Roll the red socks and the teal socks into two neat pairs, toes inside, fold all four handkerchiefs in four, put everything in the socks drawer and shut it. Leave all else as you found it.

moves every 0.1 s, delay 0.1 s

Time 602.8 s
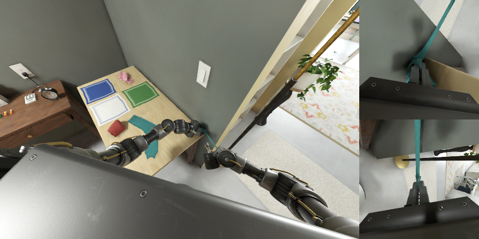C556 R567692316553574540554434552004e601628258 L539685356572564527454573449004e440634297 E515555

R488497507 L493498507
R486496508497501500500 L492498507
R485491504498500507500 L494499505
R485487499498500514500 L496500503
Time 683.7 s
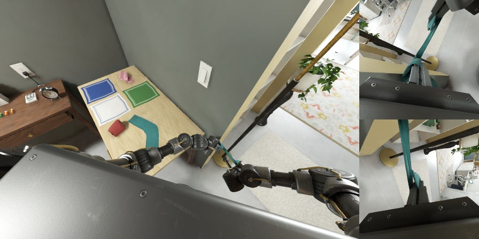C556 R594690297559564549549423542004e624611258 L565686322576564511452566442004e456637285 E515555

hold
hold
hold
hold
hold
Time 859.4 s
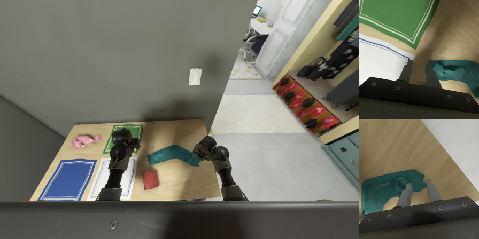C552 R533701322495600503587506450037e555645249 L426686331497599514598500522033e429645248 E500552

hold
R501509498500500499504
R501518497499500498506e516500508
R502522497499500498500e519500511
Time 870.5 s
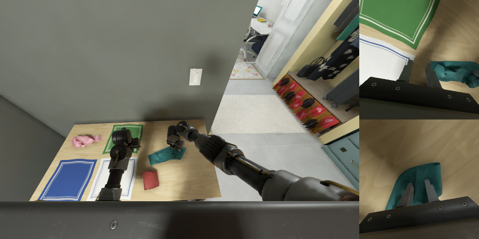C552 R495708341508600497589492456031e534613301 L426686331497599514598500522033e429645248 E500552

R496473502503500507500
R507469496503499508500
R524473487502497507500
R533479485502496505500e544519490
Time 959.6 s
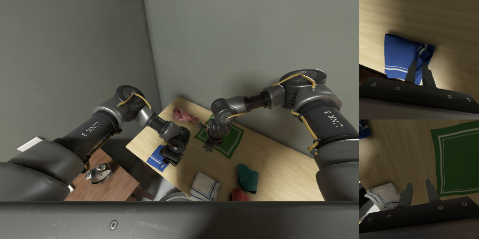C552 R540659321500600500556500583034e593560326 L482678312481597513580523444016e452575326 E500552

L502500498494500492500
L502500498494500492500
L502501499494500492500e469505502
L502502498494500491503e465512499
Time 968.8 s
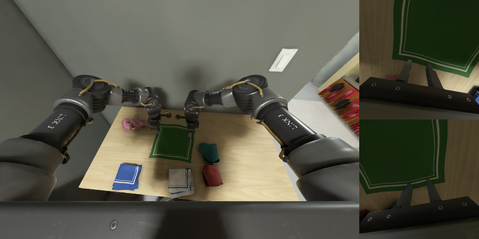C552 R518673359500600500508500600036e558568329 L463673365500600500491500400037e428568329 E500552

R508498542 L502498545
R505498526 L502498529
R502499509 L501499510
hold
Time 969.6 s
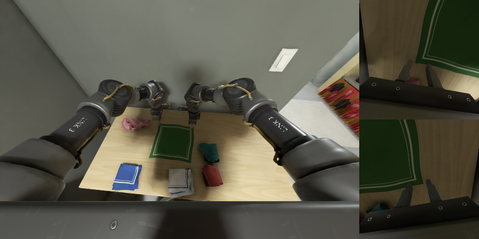C552 R520674370500600500510500599036e551572328 L464674378500600500490500400037e442573328 E500552

R501524497 L504525495499504500500
R501514499 L502513499
R500506499 L501505500
R500501499500500500493 L499502499500500501492
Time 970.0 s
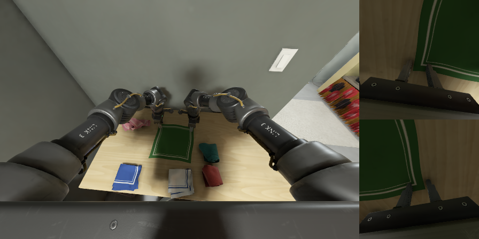C552 R520681369500600499513501599036e548577326 L466681376500600499487499401037e447579326 E500552

R500501499 L499501498
R500501498500500500486 L500501497500500500485
R499501496 L500501496
R499501496500500500490 L499501496500500500491
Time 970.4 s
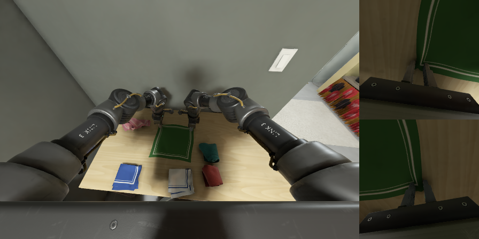C552 R520681368500600499513501599022e549577326 L465681375500600499487499401022e446579326 E500552

R500501496500500500490 L499501496
R500501496500500500494 L499501496500500500494
R500501495500500500494 L499501495500499500494
R500501496 L499501495500499500495
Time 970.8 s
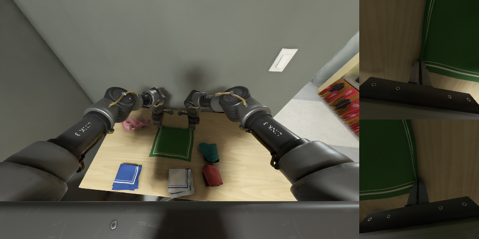C552 R520681367500600499513501599003e551577326 L465681374499600499487499401004e442578327 E500552

R500501497
hold
hold
hold
R499491493 L499492493
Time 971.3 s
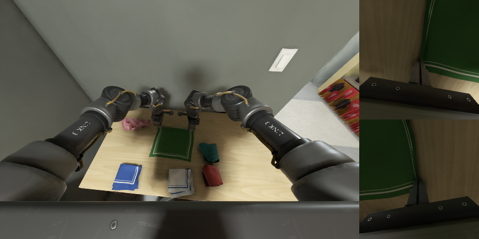C552 R520681366500600499513501599003e552576327 L465681373499600499487499401002e441577327 E500552

R498481487501500500500 L498481486501500499500
R497473480502500500500 L496473480502500499500
R495471474502500500500 L495470474502501499500
R495470468502500500500 L495470468502501500500
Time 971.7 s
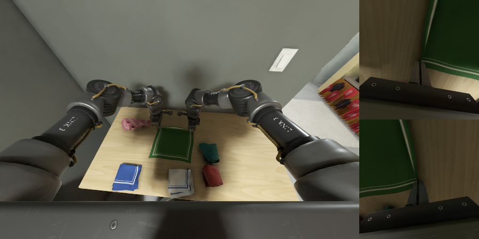C552 R519673359500600501513499599003e562568329 L464673366500600501487501401002e426568329 E500552

R495472464502500500500 L494472465502500500500
R494477460503500500500 L494477460503500500500
R493485458503500499500 L493485457503500499500
R492498458503500499500 L492498457503500499500
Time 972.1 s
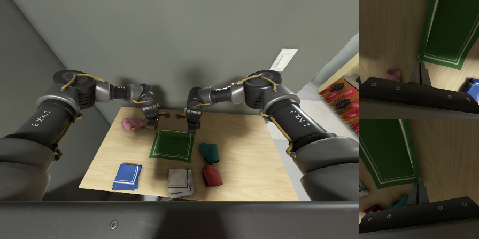C552 R516662344500600506513494599003e568563330 L461662351500600506487506401002e411561327 E500552

R493509459503500499500 L493509460503500499500
R494519461503500499500 L493519462503500500500e489513495
R495524465503500499500 L494524464503500500500e493520494
R495527468503500500500 L495526467503500500500e494522494
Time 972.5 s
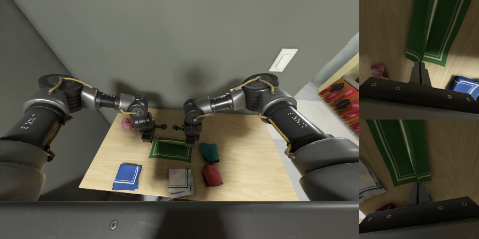C552 R514667327502599511513489599003e564570329 L458667334501599511487511401002e405567325 E500552

R495527469502500500500 L495527469
R495523473501500500500 L495523474502500500500
R496518479 L496519479
R498510488 L498510488
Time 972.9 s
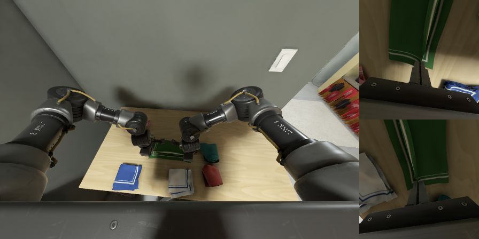C552 R512677316502599514513486598003e559580326 L456677322501599514487514402002e404576322 E500552

R500504496 L500504496
hold
hold
hold
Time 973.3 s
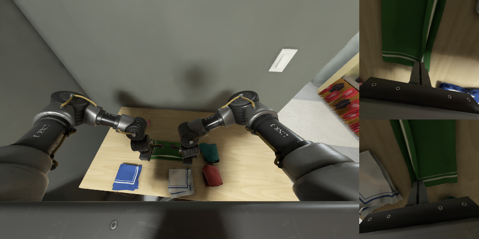C552 R511679314502599513513486598003e559581326 L456679320501599514487514402002e403577322 E500552

R497500501 L496500496
R495501502500500500506 L494501492500500500510
R495501501 L495501493499500500506
R498500499499500500510e497497501 L498500497498500500505
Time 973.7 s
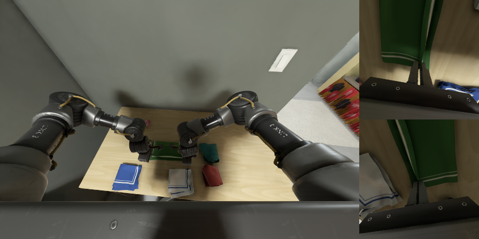C552 R510679314502599513513486598006e558581326 L455679318501599514487514402012e402578321 E500552

R500500499498500500500 L500500499498500500500
R500500499498500500507 L500500499498500500513
R500500497496500501500 L499500497496500501500
R499500495492500501503 L499500495493500501503
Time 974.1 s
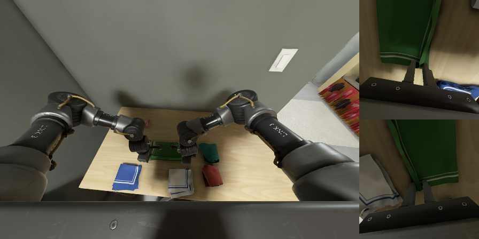C552 R510679313501600510513490599020e558580326 L454679317501600509487509401019e402577321 E500552

R499501494489500502500 L500501494489500501500
R499502494488500502500 L500502494488500501500
R500503494492500501500 L500502494492500501500
R500501495 L500501494
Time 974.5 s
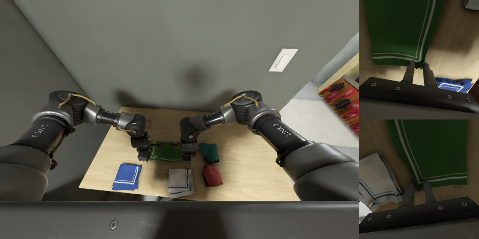C552 R509680311499600495513505599023e561581326 L454680315500600495487495401022e403577322 E500552

R499500494 L499500494
R499500494 L499500494
R499500494 L499500494
R500497495501500500509 L499498495500500500509
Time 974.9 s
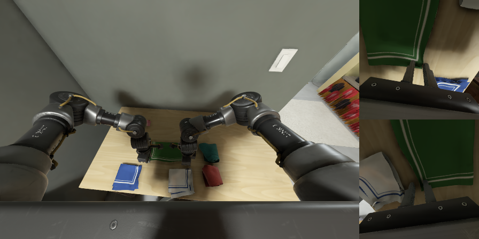C552 R509680309499600495513505599023e561582326 L454680313499600495487495401022e403578322 E500552

R500483495503500500500 L499483495503500500500e498487503
R501468495505500499500 L501469495505499499510
R506469498 L508471500504493500500
R513479502501499499500 L515483505501487500500
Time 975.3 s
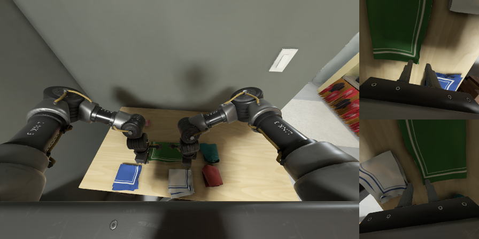C552 R510670307500600500513500599032e561576328 L455671312500600500491500400032e403572323 E500552

R518485506500498500500 L519490510500484500500
R520486508 L520492511500484500503
R519485507500499500500e519483503 L520491510500484500500
R518485505500498500500e518483502 L519491509500483500500
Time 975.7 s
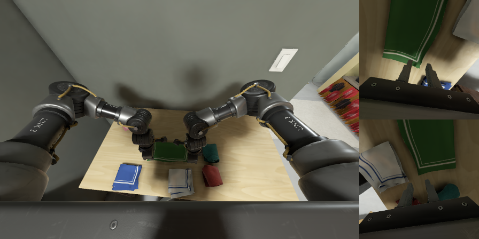C552 R517664309500600500511500599032e569570328 L462667315500600500514500401035e409570325 E500552

R518485505 L518491509500484500500
R519486505 L519492510500484500500
R524489504 L522495508500484500500
R529492501500501499500 L523499504500483501500
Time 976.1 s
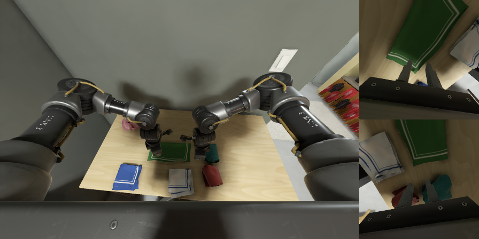C552 R526658311500600500510500600032e579564329 L471664319500600500537500407035e417569328 E500552

R532494499500502499500 L523501502500483501500
R532494498500503500500 L523501502501483500500e524501503
R532493498500503500500 L522501502501483500500e526497503
R532493498500503500500 L522501503501483500503e527493503
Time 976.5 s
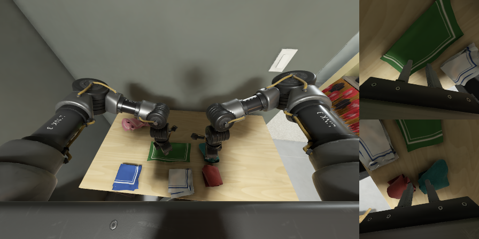C552 R539655311500600501513499599032e592561326 L480664320499600501559501420035e427569329 E500552

R532493498500503500500 L523501503500483500500e525495502
R531494498 L523501502500483500500
R531494499499502500500 L523501502500483501500
R531493499499503500500 L522501503501483501500
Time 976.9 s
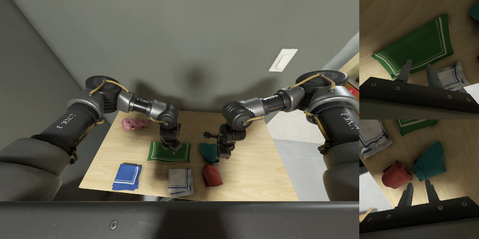C552 R553653310500600500517500599032e607558320 L490665321498600500578502437038e438569329 E500552

R531493499500503500500e532489483 L523501503501483500500
R532494498500503499500 L522501502501483500500
R532494498500503499500 L523501502500483500500
R531493499500503500500 L523501503500483500500
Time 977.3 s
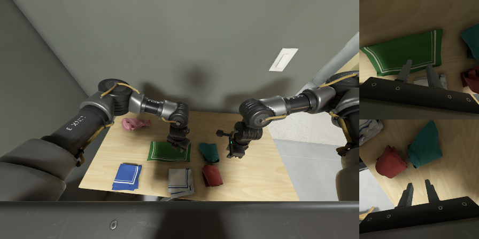C552 R566649310500600500521500598032e620554312 L500665322498600500591502458038e447571328 E500552

R531493498500502500500 L522502503501483500500
R532493498500502500500 L523501502501483500500
R532493499500503500500 L524501503501483500500e520520490
R529494499500503500500 L521502503500485501500e516532486
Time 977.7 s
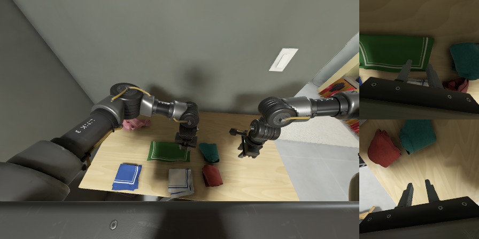C552 R579647309500600500525500597032e633552301 L510665324497600501598503482038e455576325 E500552

R518496499 L512502502500490500500e509524490
L504501501500496500500e503510496
hold
R499500500
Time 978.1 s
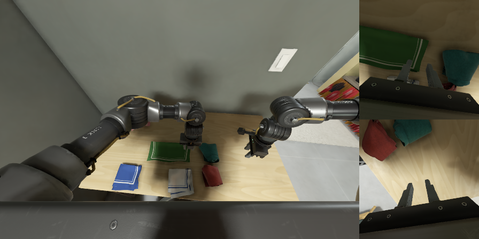C552 R584646309500600500526500597032e637551296 L513666324497600500600503491038e458582322 E500552

R500500500
hold
hold
R500500500
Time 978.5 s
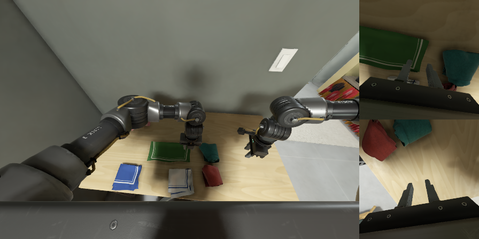C552 R584646309500600500526500597032e637551296 L513666324497600500600503491038e458582323 E500552

hold
hold
hold
L500512498500499500500
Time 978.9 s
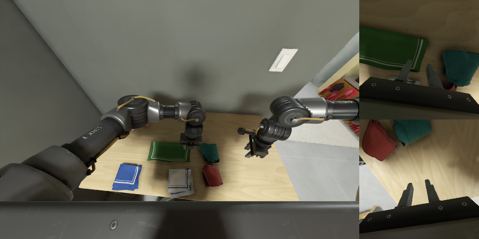C552 R584646309500600500526500597032e637551296 L513666324497600500600503491038e458582323 E500552

L500525498500498500500e503508496
L500532498500497500500e505510494
L501530500e504512493
L501522499e502512494
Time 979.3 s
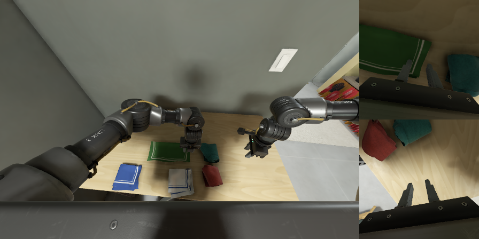C552 R584646309500600500526500597032e637551296 L513678324496600500600504494038e460587320 E500552

L500513499e500509496
Le499503499
L499502500500499500495
L498502500
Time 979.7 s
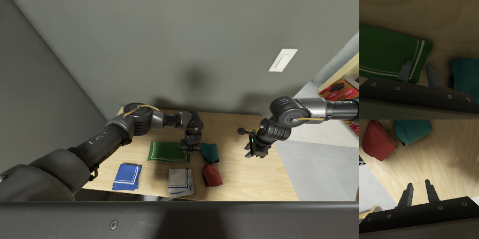C552 R584646309500600500526500597032e637551296 L513681324497600500600503494038e460589319 E500552

L497502500500500500489
R500500500 L495502500
L496502500500500500492
L495502500
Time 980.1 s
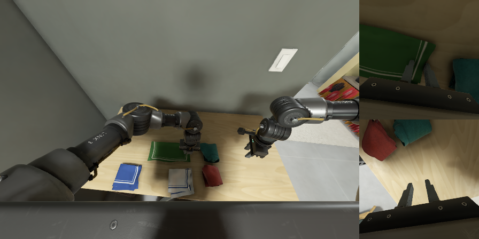C552 R584646309500600500526500597032e637551296 L512681324497600500600503495020e459589320 E500552

L496502500500500500494
L495502500
L496502500500500500493
L494502500500500500493
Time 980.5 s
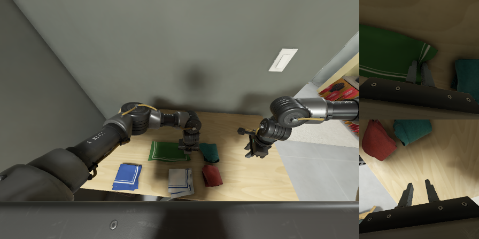C552 R584646309500600500526500597032e637551296 L510681324497600500600503494005e457589320 E500552

L494502500
L495502500
hold
hold
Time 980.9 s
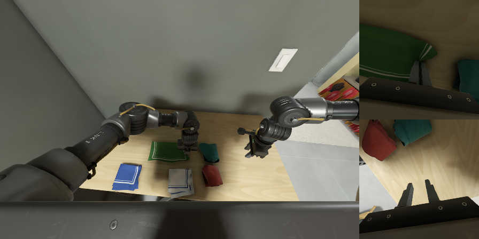C552 R584646309500600500526500597032e637551296 L509681324497600500600503494004e456589320 E500552

hold
L493492500500500498500
L486481501500500496500
L480473501499500495495
L477473500499500495500e460499505
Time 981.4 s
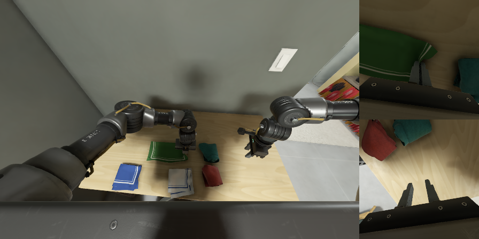C552 R584646309500600500526500597032e637551296 L505676324501600500600499494003e446586323 E500552

L484483500e471505500
L494494500500500498500
hold
L501500500
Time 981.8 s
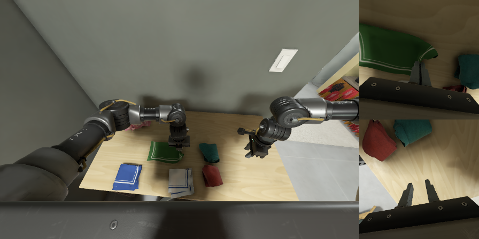C552 R584646309500600500526500597032e638551296 L500670324505600500600495494002e439588323 E500552

hold
hold
hold
L486488500500500496500e475499501
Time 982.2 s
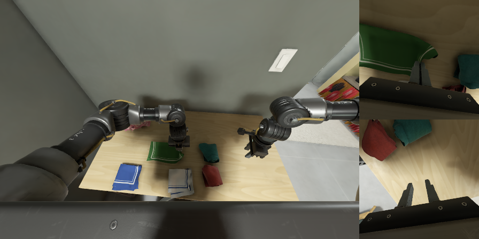C552 R584646309500600500526500597032e637551296 L500670324505600500600495494002e439588323 E500552

L471476501499500492500e449496501
L460476502499500488500e431491498
L458485501499500487500e427496489
L458497501499500486500
